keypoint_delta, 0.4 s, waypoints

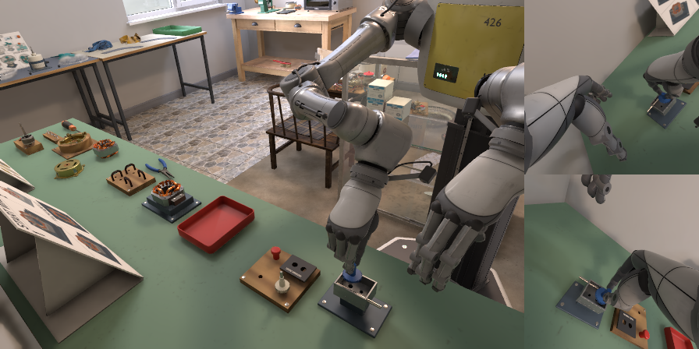R 123 474 429, -5 100 -5, -64 -7 -77, 0, tips 17 39 134, 18 62 135, 7 48 67, -11 46 60. L 231 360 341, 0 100 0, 85 0 53, 104, tips 9 10 133, 25 -112 135, 6 -113 135, -11 -113 131. Camera 587, -5 53 85, 100 8 0

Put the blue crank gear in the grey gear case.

R500520501496500496502500503t501509498i501491497m500500500r500499500 L500500500500500500500500500
